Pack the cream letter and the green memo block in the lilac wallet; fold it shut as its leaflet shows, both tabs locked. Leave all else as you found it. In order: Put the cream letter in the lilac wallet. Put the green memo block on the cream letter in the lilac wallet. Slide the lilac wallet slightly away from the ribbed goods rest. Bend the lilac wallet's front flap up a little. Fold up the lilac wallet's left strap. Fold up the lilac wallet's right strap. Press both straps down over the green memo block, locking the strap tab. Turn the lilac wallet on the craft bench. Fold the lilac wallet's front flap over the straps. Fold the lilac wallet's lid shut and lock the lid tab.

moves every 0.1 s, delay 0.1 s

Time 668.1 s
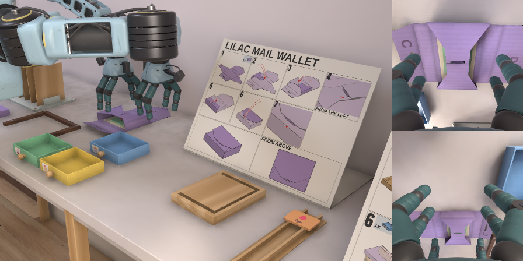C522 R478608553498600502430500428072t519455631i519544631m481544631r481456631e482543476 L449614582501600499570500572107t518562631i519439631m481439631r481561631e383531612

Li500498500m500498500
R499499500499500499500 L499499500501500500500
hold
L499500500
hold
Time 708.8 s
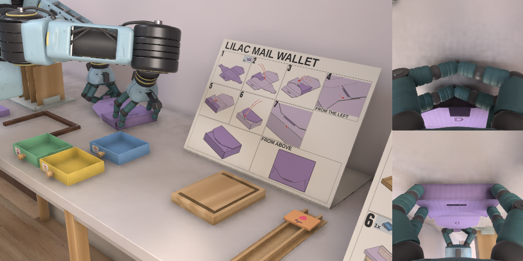C522 R460621575473588538418500442091t519446631i519554631m481554631r481446631e483552480 L428630620498600502582500558000t519506608i519493609m481489608r481503608e362541634

Rm500500501 L504482492497500497500
Rr500501500 L506480490496500497500
L508479488495500497500
L510478485494500496500
L512477482493500495500
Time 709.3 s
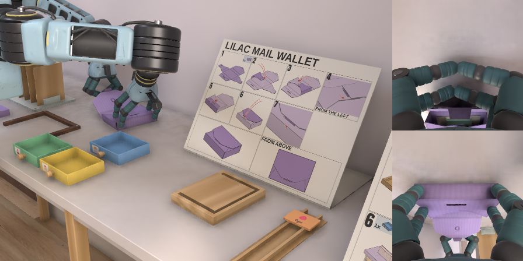C522 R460621575473588538418500442091t519446631i519554631m481554631r481446631e483552480 L431623616501600498582500558000t519506608i519493609m481489608r481503608e360539634

L513477479493500495500t500500499
L515478477494500496500
L518480474495500497500
L521483469497500498500t500499500i500501499
L523488466e525494483
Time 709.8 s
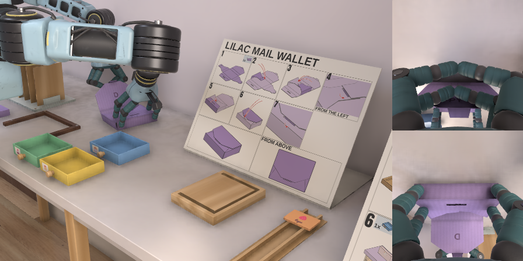C522 R460621575473588538418500442091t519446631i519554631m481554631r481446631e483552480 L437614606507599489582501558000t519507608i519493609m481489608r481503608e364537632

Rm500501500 L522494466e527496481
L520501469501500500500e528501480
Rm500500499 L518507473503500502500
Rm500500499 L515511477505500503500
L512513481507500504500t500499499
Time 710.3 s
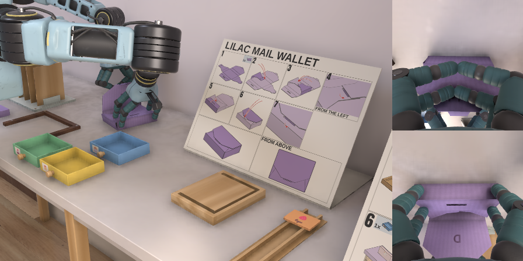C522 R460621575473588538418500442091t519446631i519554631m481554631r481446631e483552480 L446613594506599490582501558000t519507609i519493609m481489608r481503608e375537624

L509515485507500504500
R499499499 L506515489507500504500
R499498499501500500500m500500501 L504514493505500503500
R500498498502500501500 L502510496t500499500
R501499497 L501508498i500502499
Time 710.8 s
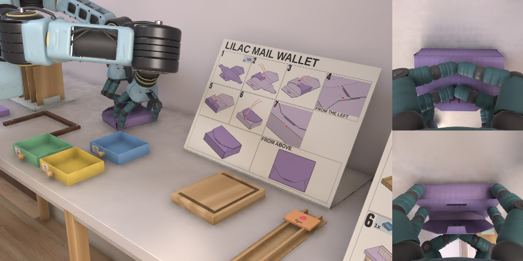C522 R460621575473588539418500442091t519446631i519554631m481554631r481446631e483552480 L450619588500600499582501558000t519507608i519493609m481489608r481503608e383540616

R501500496502500501500 L500506498
R501500497 L500505498
R500500498501500501500 L499503499
hold
Lt500498499
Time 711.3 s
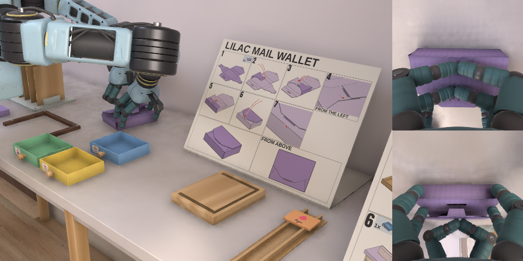C522 R460621573471587541418500442091t519446631i519554631m481554631r481446631e482552477 L451621588500600500582500558000t519507609i519493609m481489608r481503608e383541615

hold
hold
R499500499
R500500499 L499500500
Rm500500499 L499502500
L499503500t500499500
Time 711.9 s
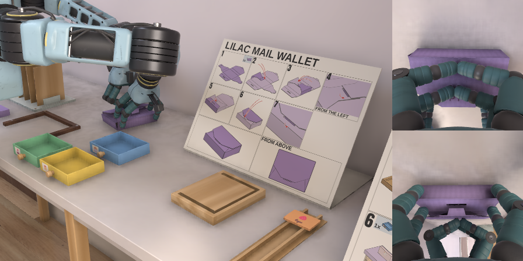C522 R461621573471586541418500442091t519446631i519554631m481554631r481446631e482552477 L450622588500600500582500558000t519506609i519493609m481489608r481503608e383541615

L499503500i500501499
R498500501 L499502500501500501500t500499499
L499502500
R497500502 L499502500502500501500
Rm500500501 L499502499502500501500
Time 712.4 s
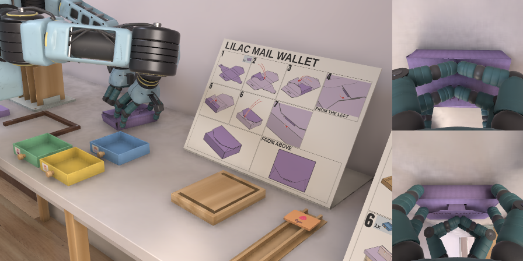C522 R461621573471586541418500442091t519446631i519554631m481554630r481446631e482552478 L451623588499600501582501558000t519506609i519493609m481489608r481503608e384542615

L499502499503500502500
R498499501 L499502499504500502500
R498499501 L499503499504500502500
hold
L499502499
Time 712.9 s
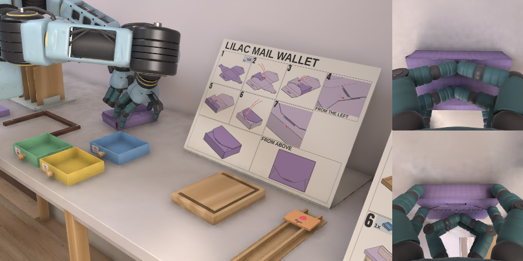C522 R460621574471586541418500442091t519446631i519554631m481554631r481446631e482552478 L451624587496600505582500558000t519506609i519493609m481490607r481503607e386542612

hold
hold
hold
L499503500
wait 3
R502493496497500498500 L499494500
R506484492494500495500 L499484499
R513472490492500494500 L496469499
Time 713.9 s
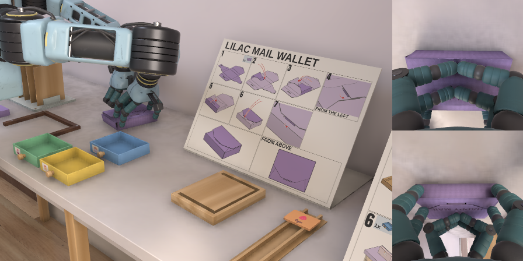C522 R461619573472588539418500442091t519446631i519554631m481554631r481446631e482551478 L451622587496600505582500558000t519506609i519493609m481489608r481503608e386541612

R520464491491500493500 L491458498
R526460493490500493500 L482456497
R529459496490500493500t500496500i500504500m500504500r500496500e501480508 L472459495t500499500m500501500r500499500
R526465498490500493500 L464465493t500509510i500492509m500493510r500509510
R520472500491500494500 L459470491t500532521i500469521m500472521r500533522
